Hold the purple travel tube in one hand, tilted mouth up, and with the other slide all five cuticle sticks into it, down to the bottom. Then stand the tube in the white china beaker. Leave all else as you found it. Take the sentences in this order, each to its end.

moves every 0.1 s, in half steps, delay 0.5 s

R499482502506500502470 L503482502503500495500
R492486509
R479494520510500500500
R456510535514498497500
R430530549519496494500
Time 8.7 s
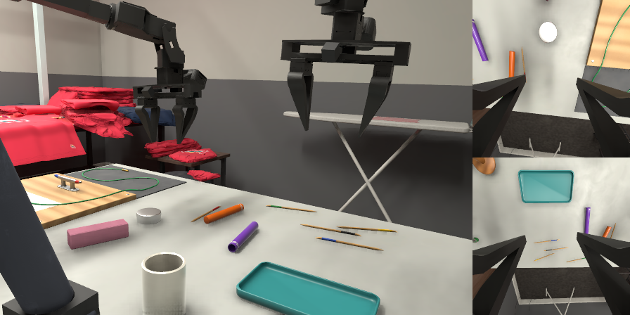C512 R537513364501600498411502546066 L468529427498600499412499547066

R412552558522494489500
R401574563526494486500
R400592565529494486500
R404602565531492487500
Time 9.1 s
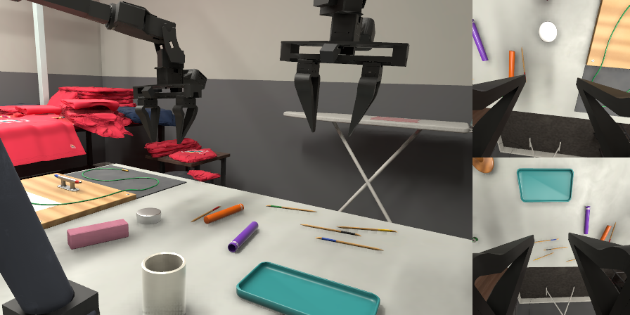C512 R536513365502600499412502547040 L468529427498600499412499547066

R416606562531492487500
R430604552528494488500
R448592540522494489500
R465570527517496492500
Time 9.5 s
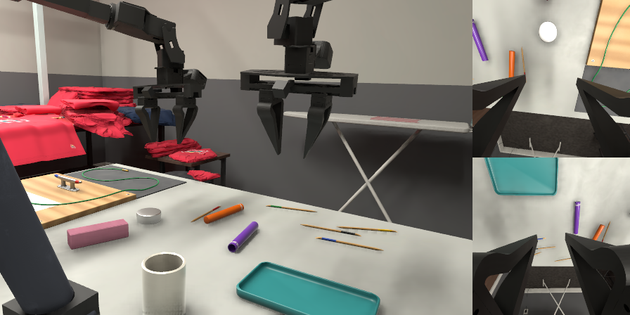C512 R524524373508599508411504545036 L468529427498600499412499547066

R478540519512496496500
hold
R494496508
R497490505504500501500
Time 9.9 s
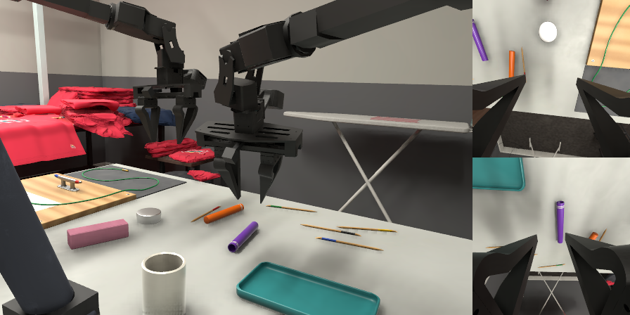C512 R511546381517596522410506542036 L468529427498600499412499547066

hold
hold
hold
R498494506503502502500
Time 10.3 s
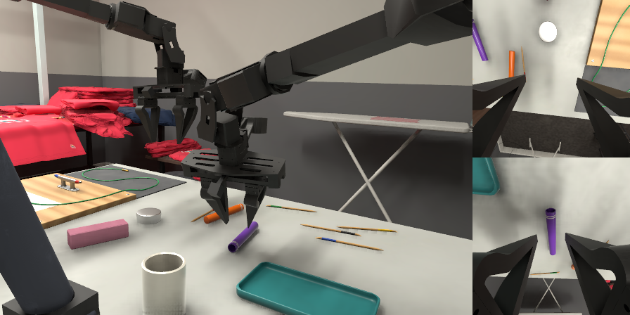C512 R509553383519595526409507541036 L468529427498600499412499547066

R502504511
R504518515505504503500
R508530517
R509532516
R508528510
R504516508
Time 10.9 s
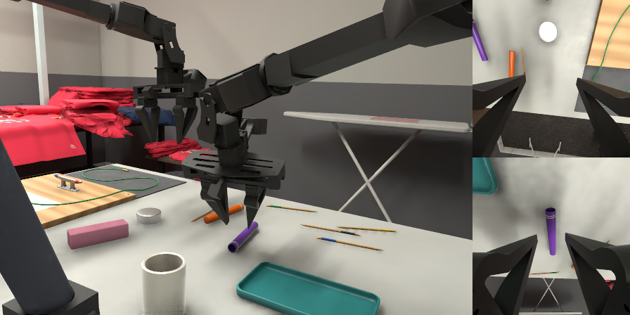C512 R509553383519595526409507541036 L468529427498600499412499547066

hold
hold
hold
R503490507504502501464
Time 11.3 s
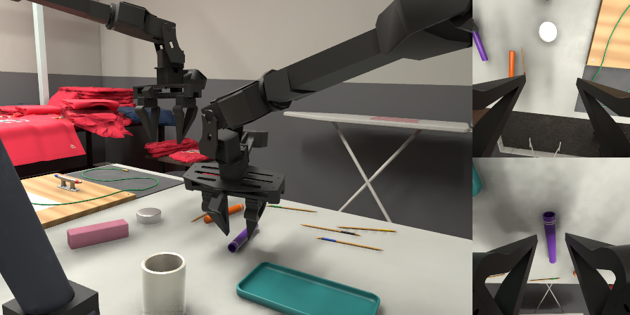C512 R510559385519595527409506542036 L468529427498600499412499547066

hold
hold
hold
R501490506502502501500
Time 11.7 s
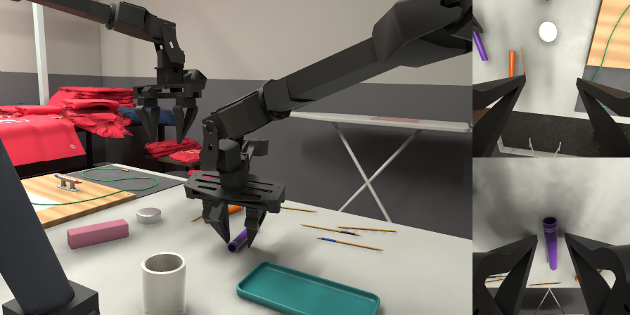C512 R510562385519595527409506542036 L468529427498600499412499547066

hold
hold
hold
R498462511504504505500
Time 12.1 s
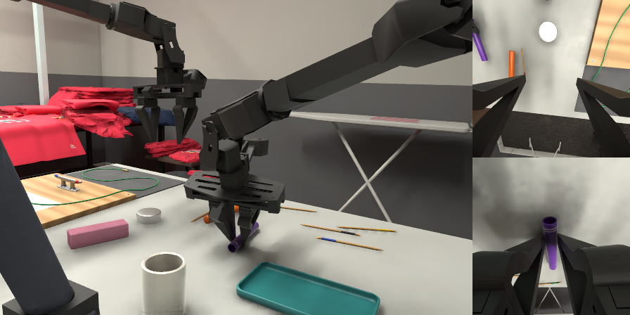C512 R510562385519594527410506542014 L468529427498600499412499547066

R494434513504508512500 L506484502502498494460
R494410513500518522500 L518486498500492493460
R494392513493530534500 L536490491498484492460
R493382510483546549500 L568496482494466488500
R494386505473560561500 L601498473490450483500
R496394499462570569500 L629502460484432477500
R496400492457574573500 L647504455482420473500
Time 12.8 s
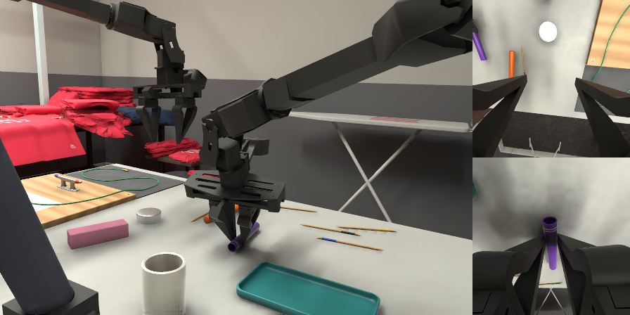C512 R510560384518595524411506545014 L468529427499600499411499547053

R495400489457576577500 L657508452480410472500
R492394490457578580500 L663510450479408471500
R494396484457580580500 L667512452479406471500
R495398479457580580500 L670516454477406470500
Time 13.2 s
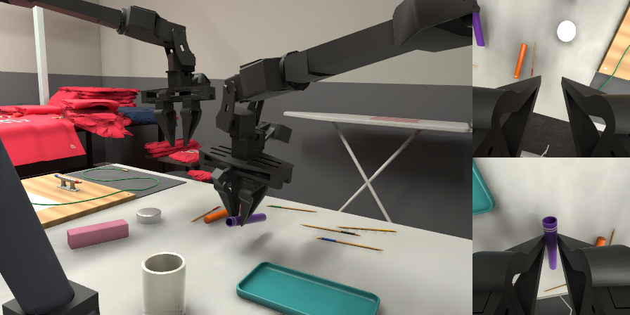C512 R509552383502600508424496565014 L477531425503600495404504527023

R499402473456580579500 L669518456480406469500
R500408468456580579500 L664520455480408469500
R504418466457578577500 L653524457482412470500
R505426467459576574500 L642526459483418471500
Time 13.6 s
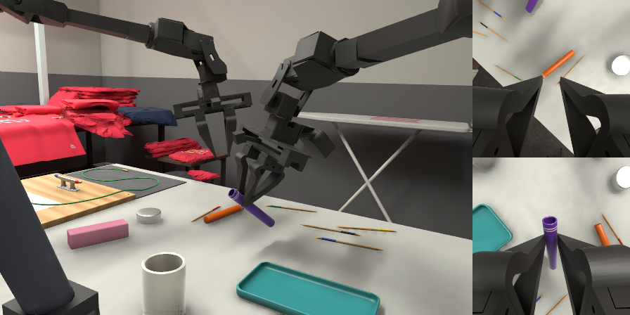C512 R509543381463592488460496592014 L499535418518598490404515476022

R507434468462572569500 L619526468486430474500
R509440470466566564500 L595520475490442476500
R506446473469558556500 L566508485494460481500
R506452477474548548500 L542496492497476486500
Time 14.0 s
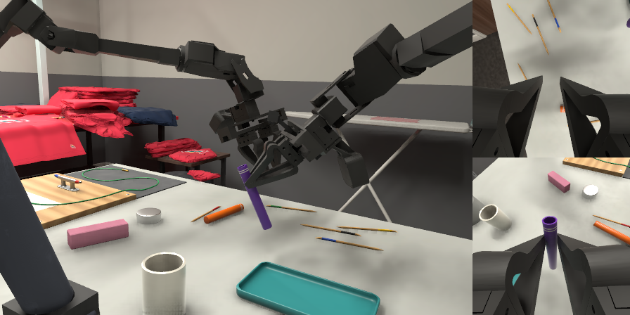C512 R509534376426567490501515599014 L524542412535593493434519427022

R506456485483536535500 L526482498
R504460491493522524500
R499464494500512514500 L514470500501498491500
hold
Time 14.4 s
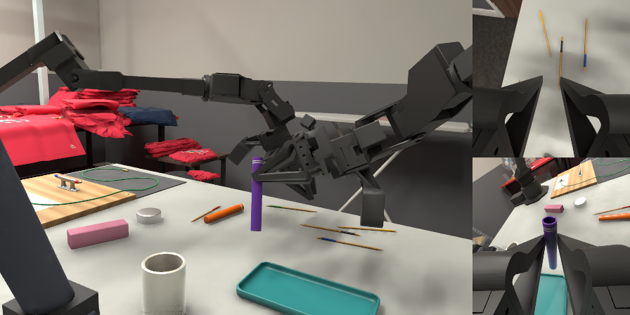C512 R510529369407534513528547584014 L542552406546589502472516405022

hold
hold
hold
L507466493501500491500
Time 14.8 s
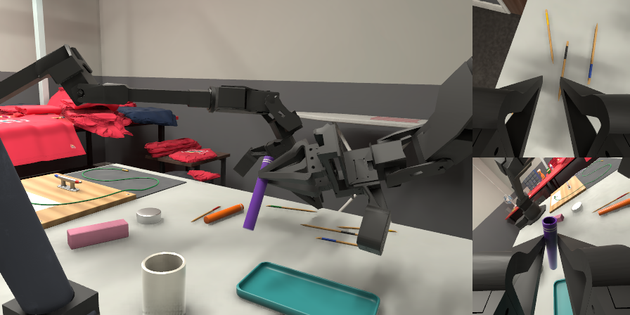C512 R512527367406523524534559574014 L543554406546588504476516404022

L502468487500502490500
L496484478500502490500
L495488472501504488500
L500498476501504488500
L502512480501504491500
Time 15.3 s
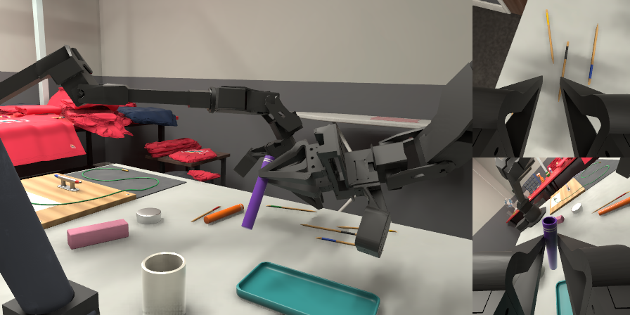C512 R512527367406522526534560573014 L544554406547588504477516404022

L506502487500504493500
L506498492500504493477
L506500492
hold
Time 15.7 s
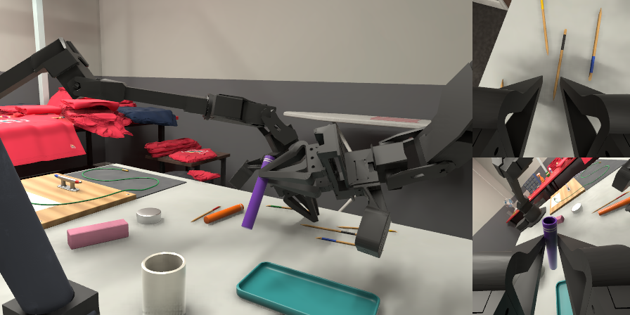C512 R512527367406522526534560573014 L541560404546588503476516404022

L504498501502500497500
hold
hold
L497464505502504497500
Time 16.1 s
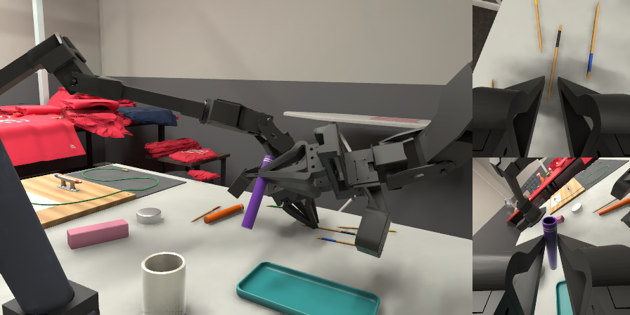C512 R512527367406522526534560573014 L541563402548588502475516404012

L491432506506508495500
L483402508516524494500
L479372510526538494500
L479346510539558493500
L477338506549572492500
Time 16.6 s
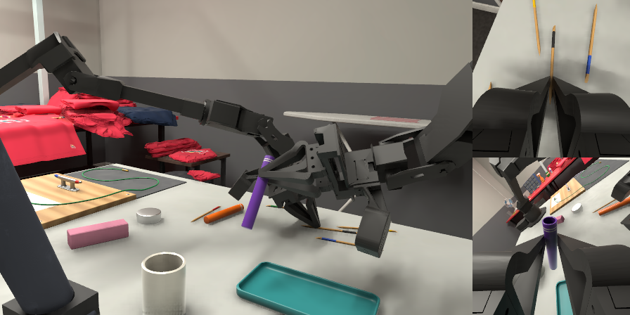C512 R512527367406522526534560573014 L542563402550587502475516405003

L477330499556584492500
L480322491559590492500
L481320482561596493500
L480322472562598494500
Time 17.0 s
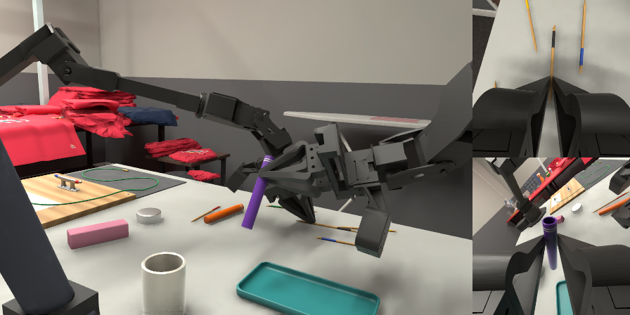C512 R512527367406522526534560573014 L539559402548588502464521409003

L483320464563598493500
L484320460563598493500
L485322455562596491500
L482328451559592492500
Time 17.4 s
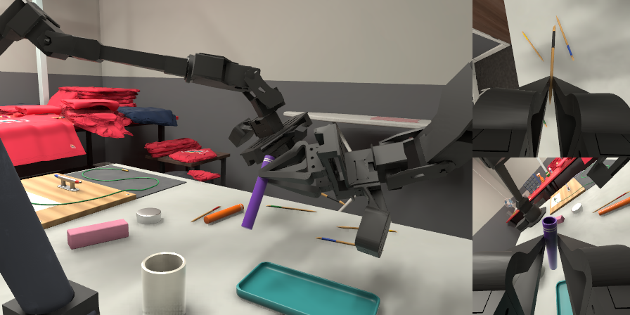C512 R512527367406522526534560573014 L534539402548587504426544449003

L483340450554586491500
L483354447552580492500
L482380449544570492500
L478406451537558492500
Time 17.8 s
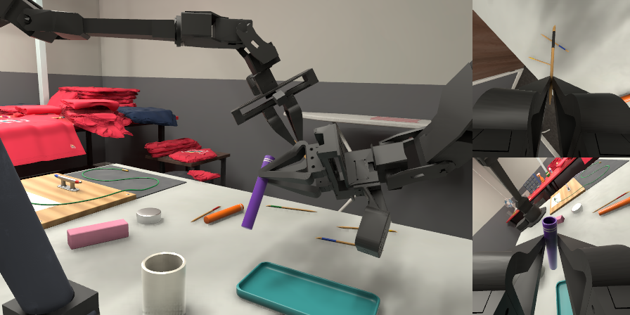C512 R512527367406522526534560573014 L531523399548587506412548504003

L475432459526542491500
L473454465518526491500
L478470473508514491500
L483476479
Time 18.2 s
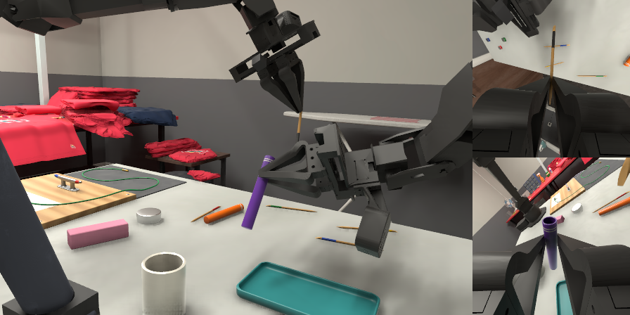C512 R512527367406522526534560573014 L529506391549587507431534564003

L487470487
L491464492
hold
hold
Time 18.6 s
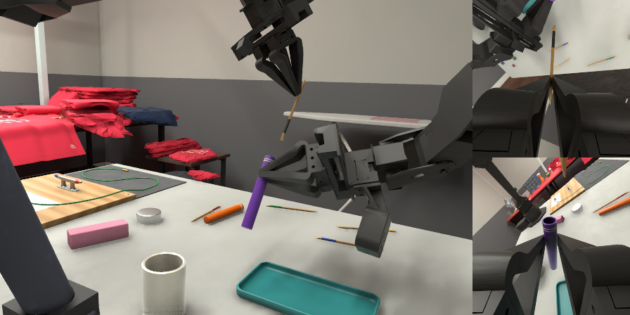C512 R512527367406522526534560573014 L526502385551586507447525581003

hold
L490454490501500491500
L486452488
L484450484
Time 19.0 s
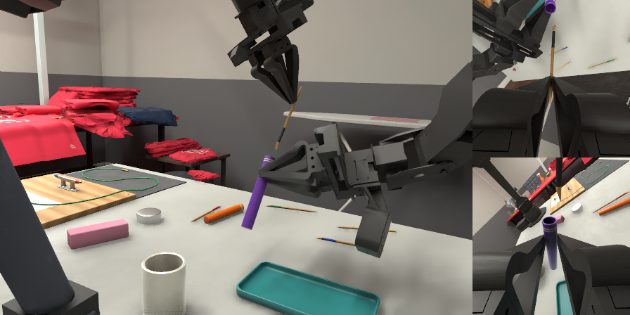C512 R512527367406522526534560573014 L525505383551586507449523583003

L488450482
L490450486
hold
L493454493
hold
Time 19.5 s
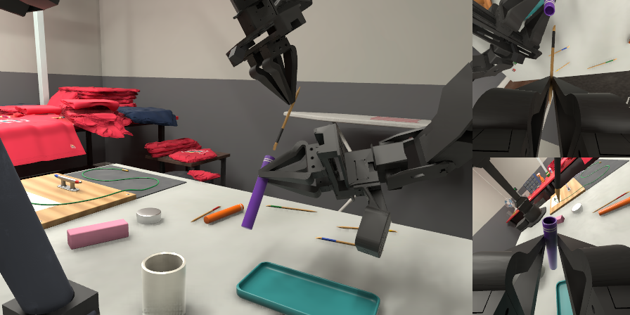C512 R512527367406522526534560573014 L524504383550586508448523583003

hold
L492458490
L494458488
L493460485
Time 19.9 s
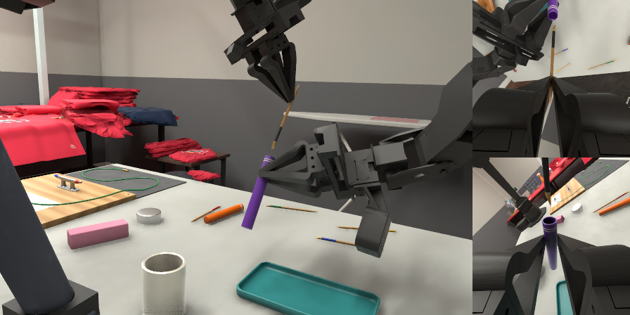C512 R512527367406522526534560573014 L523504381551586508448523583003

L493462485
L492468487
L489472488
L487476487
L485480483498500489500
L483490476495498489500
L480498472494498488500
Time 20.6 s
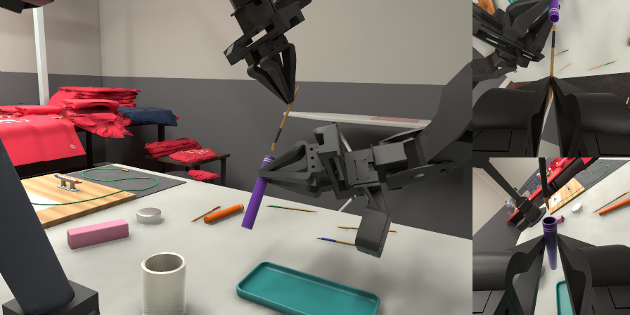C512 R511527367406522526534560573014 L523505380550586508448523583003

L479504471
L480504472
L482500473497500491500
L485496475
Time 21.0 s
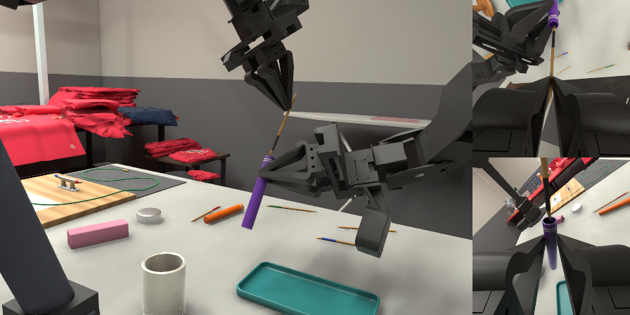C512 R511527367406522526534560573014 L522507379550586508448523582003

L488490479
L490484483
hold
L497468491
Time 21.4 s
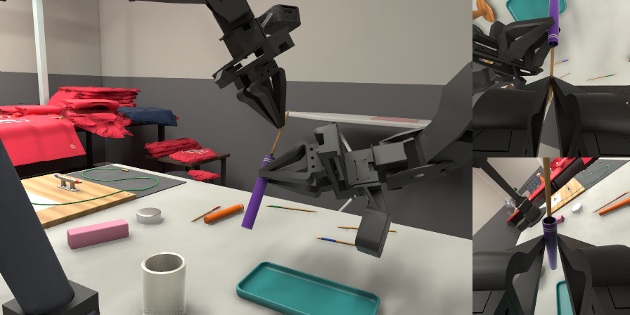C512 R511527367406522526534560573014 L519514376551586506448525581003

L497462493
hold
L499460494500500490513
L498460496
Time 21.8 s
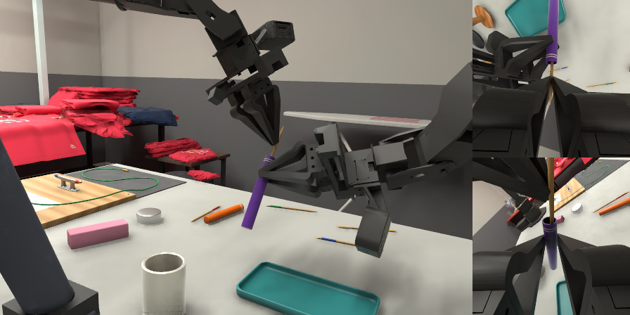C512 R511527367406522526534560573014 L517519373551586506447526581003

R497472498 L497458501501500491518
L496446502500500490500
L495428507
L490408510498498489500
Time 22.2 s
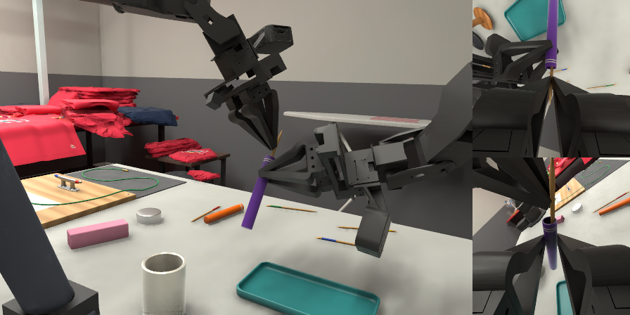C512 R511527367406522526534560573014 L517520373551586506447526581003

R499472497 L490394518496496488500
R510468492 L500402524489484488500
R525464485 L515428532481468489500
R548458472505500503500 L536460537468448490500
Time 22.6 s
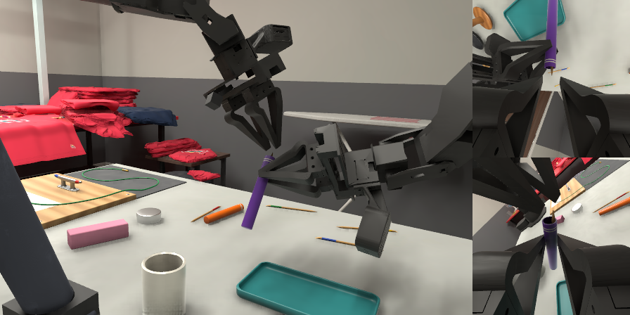C512 R511527367406522526534560573014 L517520373551586506447526581022

R570454465 L555494540459432489500
R578454461 L568528542449420489500
R573456465 L577542543445412489500
R554464471 L582550544441406486500
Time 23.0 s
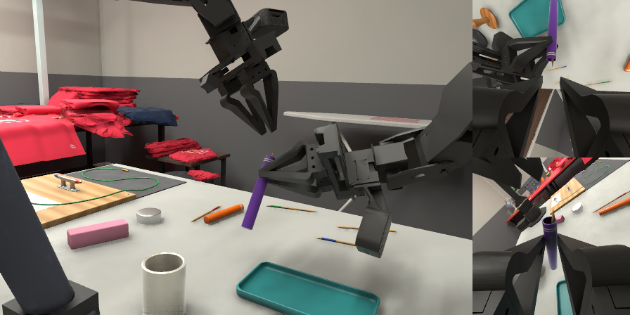C512 R512526367406522526534560573014 L515513374551586506446527579022

R532470481 L583554545441404486500
R515474489 L579560540440404488500
L576562538440404488500
L571562534442406489500
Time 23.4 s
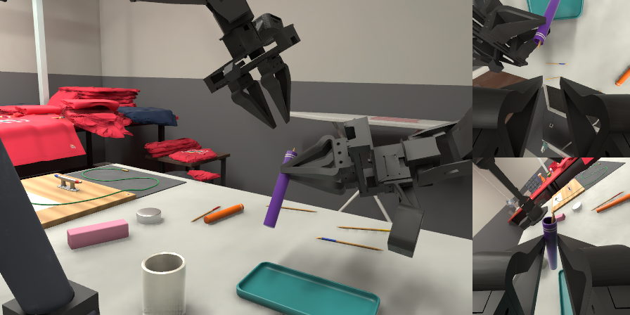C512 R520523362406521525533560573014 L521514379551586506424542550022

L567558534445410489500
L562552530450416488500
L554550527453424487500
L545538523462436488500
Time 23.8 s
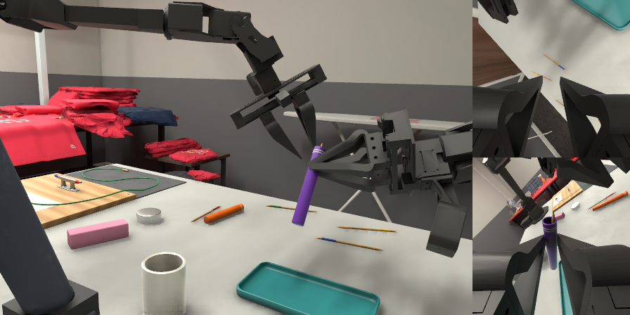C512 R527521359406521526533560573014 L534528386551586505416551481022

L536524518469448488500
L528504512478464490500
L520488509488478489500
L514478507494490491500
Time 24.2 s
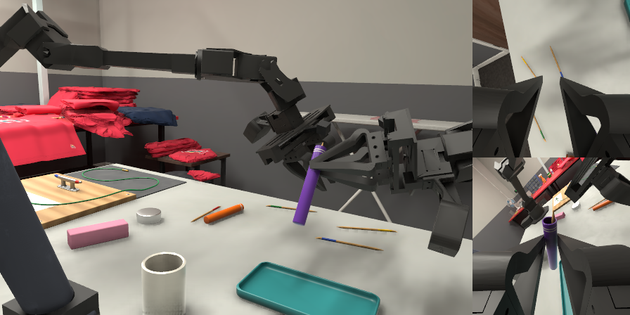C512 R527521358406521525533560573014 L542541389550586505436540434022

L513470506
hold
hold
hold
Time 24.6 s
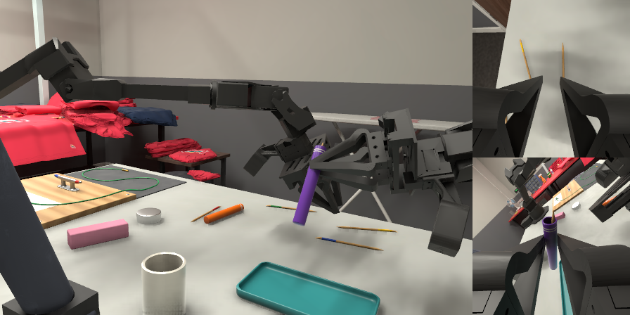C512 R527521358406521525533560573014 L547551392551586505462527411022

L506468499498500492500
L501472491498502492500
L496490485
L495498482498504492500
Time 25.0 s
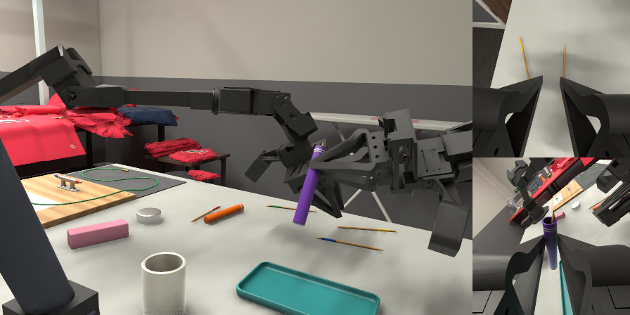C512 R527521358406521525533560573014 L548552392551586504466525409022

L499506480498506492500
L501518481497506493500
L506506485
L507500490499502494478
L507502490
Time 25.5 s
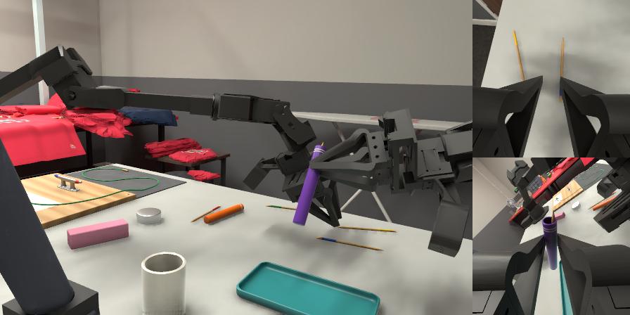C512 R527521358406521525533560573014 L547556391550587504465524409022

hold
hold
L503498499
hold
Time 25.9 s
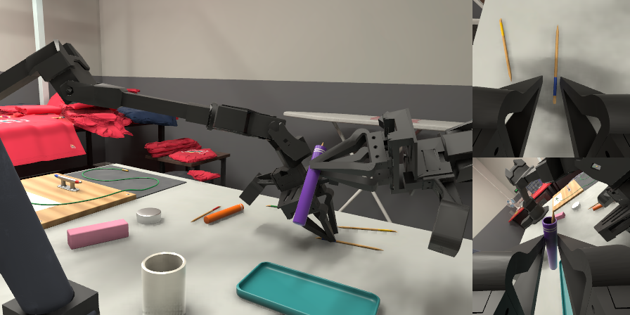C512 R527521358406521525533560573014 L546562390551586502464523410022

hold
L494466508503504495500
R501478498 L486434517507510493500
L466406525517526492500
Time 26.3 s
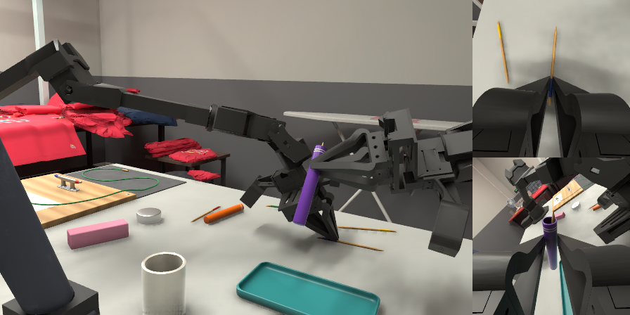C512 R527521358406521525533560573014 L546563389551586501464523410003

R500480500 L451378532527540492500
R490486510 L447348539538558490500
R476494525 L443338536546572493500
R450502538 L444334532555584494500
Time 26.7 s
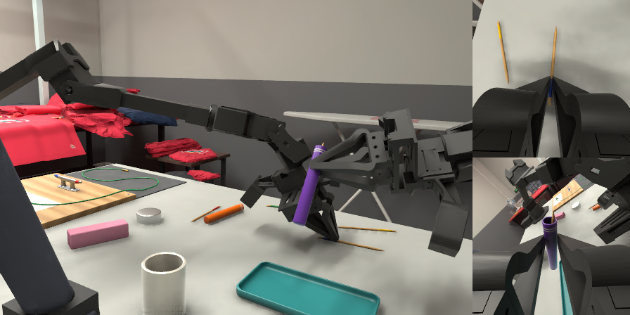C512 R527521358406521525533560573014 L546563389552586501464523410003

R427510549 L448330523559590495500
R418510548 L459318511562594494500
R423508544 L470308498563596493500
R445500535 L478306490563596493500
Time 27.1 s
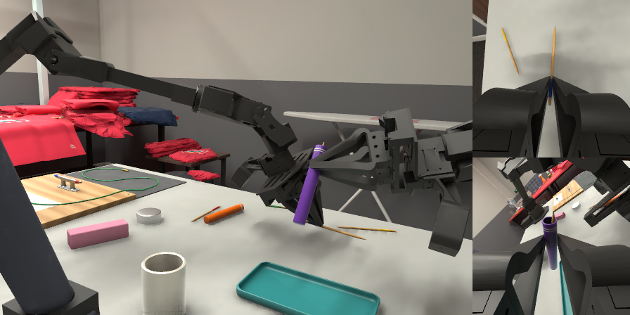C512 R527521358406521526533560573014 L539555392550586501445533423003

R465494527 L487304484563596490500
L493322471559594492500
L498344460555588494500
R494482508506500502500 L500364451551580493500
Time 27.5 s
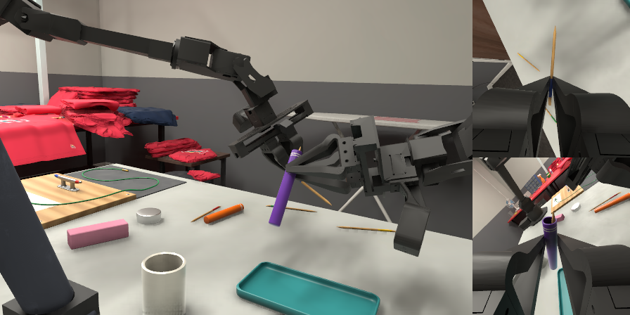C512 R517525364406521525533560573014 L529534395550587502415549480003

L497388447545572495500
L491422446537558496500
L485444451529544493500
L484466460517526492500
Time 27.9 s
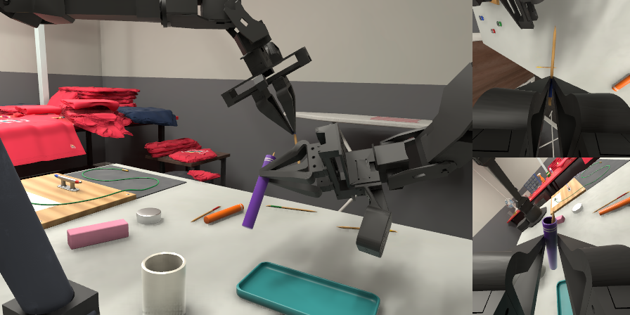C512 R512526367406521525533560572014 L527516394550587504418545535003

L482474470
L485470480
L486468488
hold
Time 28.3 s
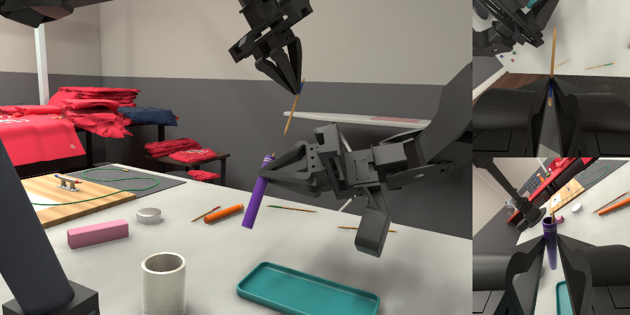C512 R512527368406522526534560572014 L527501386551586504444529578003

hold
hold
hold
L491456492
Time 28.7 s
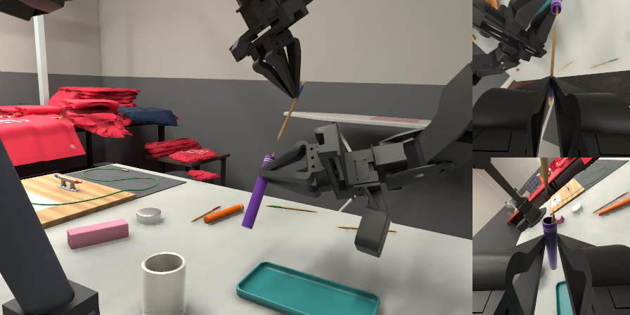C512 R512527368406522526534560572014 L525503382551586505450525583003

L490458490
L489460488
L490462486
L490466486
L489470485
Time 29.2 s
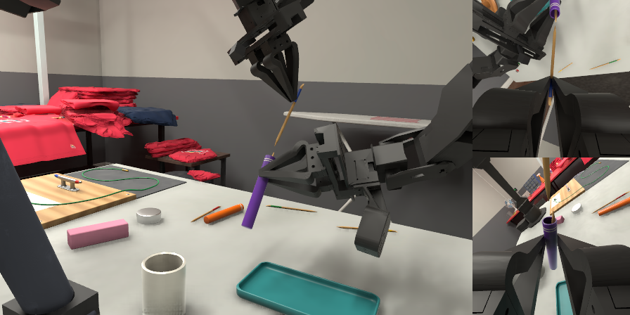C512 R512527368406522526534560572014 L525504382551586505450525583003

L487476484501500488500
L485480483499500487500
L481488478499498484500
L477496474497496483500
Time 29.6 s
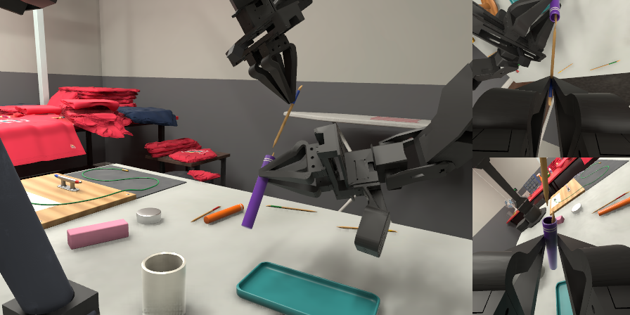C512 R512527368406522526534560572014 L524505381551586505450524583003

L474502470497496483500
L475502469499496484500
L479500471499498487500
L484496474
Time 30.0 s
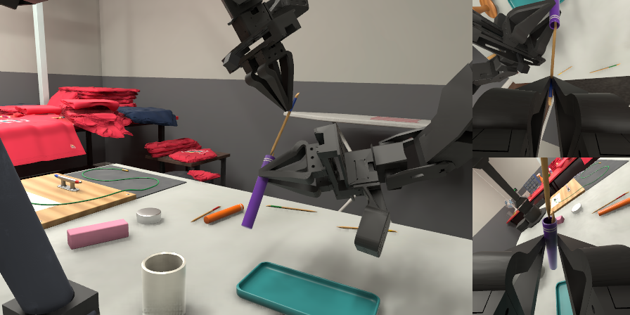C512 R512527368406522526534560572014 L522508379552585505450525583003

L486490478
L490484483
L492476487
hold
